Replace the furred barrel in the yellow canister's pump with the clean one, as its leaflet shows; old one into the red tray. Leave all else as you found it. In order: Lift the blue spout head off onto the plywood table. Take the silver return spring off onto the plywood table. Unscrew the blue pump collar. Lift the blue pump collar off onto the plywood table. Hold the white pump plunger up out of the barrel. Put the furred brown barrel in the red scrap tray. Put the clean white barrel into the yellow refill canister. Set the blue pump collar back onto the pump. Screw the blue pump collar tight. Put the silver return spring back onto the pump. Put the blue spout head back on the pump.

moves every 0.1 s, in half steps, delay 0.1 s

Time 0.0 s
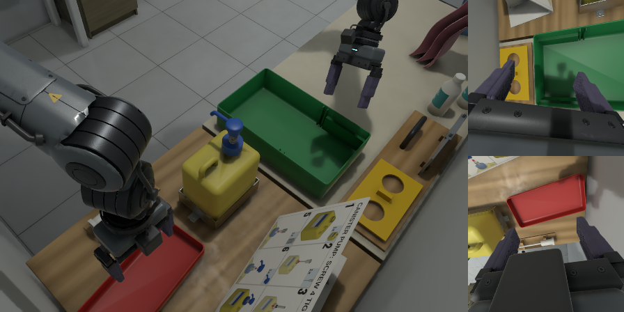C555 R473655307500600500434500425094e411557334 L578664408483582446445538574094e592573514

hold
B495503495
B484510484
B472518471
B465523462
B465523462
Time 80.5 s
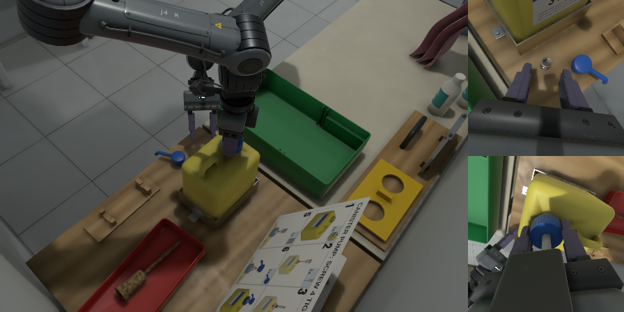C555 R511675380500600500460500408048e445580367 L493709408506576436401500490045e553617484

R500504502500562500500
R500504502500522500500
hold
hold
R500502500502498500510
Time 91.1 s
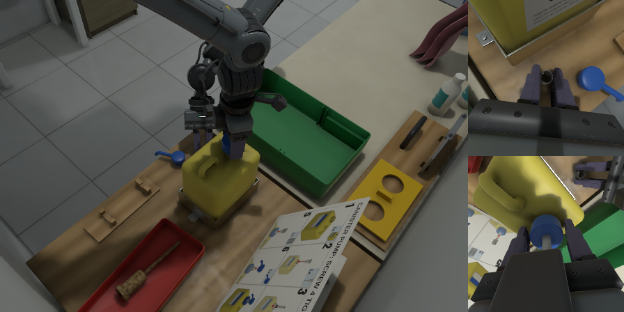C555 R511676380500600500456500590058e456559368 L494718400506576436401500490020e545620481

R500500502500390500500e498500500 Le500498498
R500500500500390500500
R498502498500400500500
R502498500500438500500
R500500500502478500500
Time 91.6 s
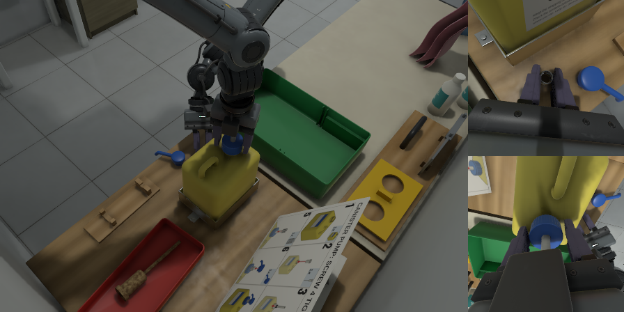C555 R511676380500600500401500514058e458556369 L494718400507576436401500490020e545620481

hold
R500500500500500500460
R502500502500500500460
R500500500500502500460
hold
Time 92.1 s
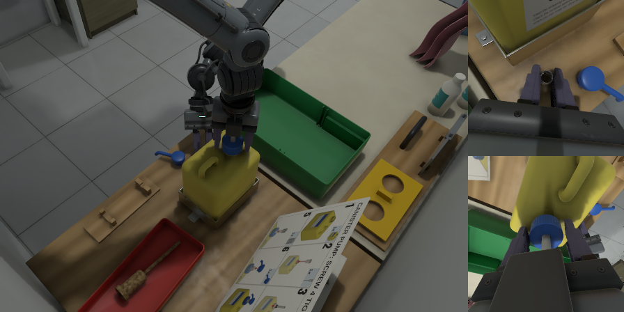C555 R511676381500600500400500510058e458556369 L494718400507576436401500490020e545620481

R500500500500500500460
R500500500500500500490
R500500500500506500490
R500500500500544500490
R500500500500586500500
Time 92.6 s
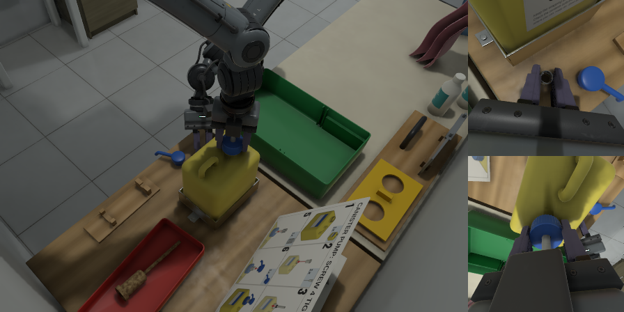C555 R511676380500600500401500517048e457557369 L494718400507576436401500490020e545620481

R500500500500602500500
R500500500500604500500
R500500500500606500500
R500500500500606500500
R500500500500604502500
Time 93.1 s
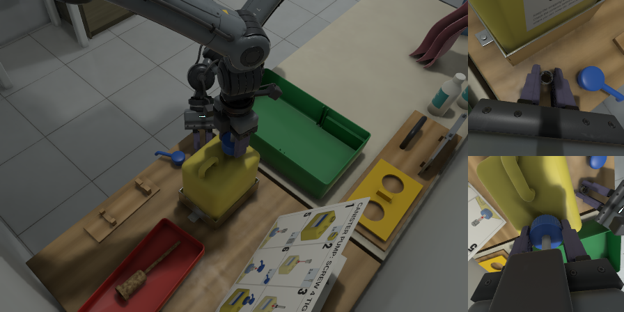C555 R511676380500600500458500591048e451566366 L494718400507576436401500490020e545620481

R500500500500606502500
R500500500500606500500
R500500500500604500500e490522499
R500500500500606500500
R500500500500606500500
